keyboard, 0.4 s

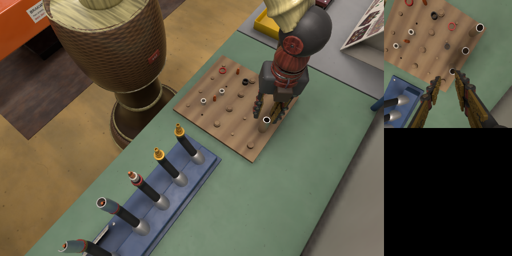R 172 589 329, -1 100 0, 100 1 -9, 35. Camera 711, -4 90 44, 100 5 0

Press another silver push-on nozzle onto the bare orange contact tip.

> d9 f20 w5 q1
